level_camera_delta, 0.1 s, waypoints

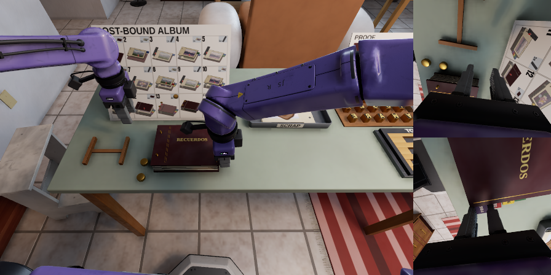R 52 496 294, 11 99 1, -1 -1 100, 23. L -236 444 418, 0 100 1, 0 -1 100, 35. Base. Head 4 53. Camera 545, 0 80 60, 100 0 0

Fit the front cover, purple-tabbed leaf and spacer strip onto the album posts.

R501502499499499500490 L501499500 B500500500 E500500
